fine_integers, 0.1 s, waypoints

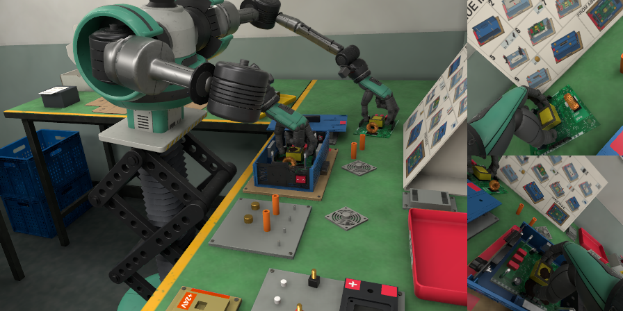R 353 42 53, 1 0 -100, 100 -2 1, 50, tips 15 14 124, 24 79 126, 6 79 126, -10 40 66, -21 39 59. L 550 378 29, 0 1 -100, -98 19 0, 50, tips 15 -14 125, 24 -80 126, 6 -80 125, -10 -41 66, -22 -39 59. Base. Camera 568 -929 492, -34 85 -41, 94 33 -8
35317,4197,5261,22377,21952,13,5006,1536,1410,12444,2399,7883,12570,633,7949,12587,-974,4028,6585,-2094,3943,5949,54976,37773,2855,-19985,24114,177,5044,1474,-1415,12475,2395,-7957,12564,593,-7961,12537,-970,-4063,6557,-2160,-3900,5937,0,0,0

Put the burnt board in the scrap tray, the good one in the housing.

35308,4201,5269,22251,22088,3,3925,1536,1910,12444,2399,7283,12570,633,7349,12587,-982,4029,6570,-2131,3956,5886,54970,37773,2868,-19986,24112,177,4061,1474,-1915,12475,2395,-7457,12564,593,-7461,12537,-972,-4059,6506,-2087,-3916,5789,-22,6,-9
